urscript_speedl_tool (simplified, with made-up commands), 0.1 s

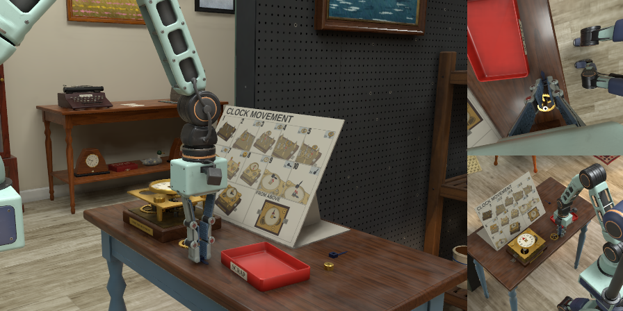R -65 370 924, 0 100 0, -78 0 -62, 13. Base. Camera 395, 0 19 98, 100 -1 0

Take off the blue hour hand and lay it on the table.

speedl(in_tool([0.005, 0.002, 0.023, 0.00, 0.00, 0.00]), a=5)
rq_move(239)
set_base([0.000, 0.000, 0.00])
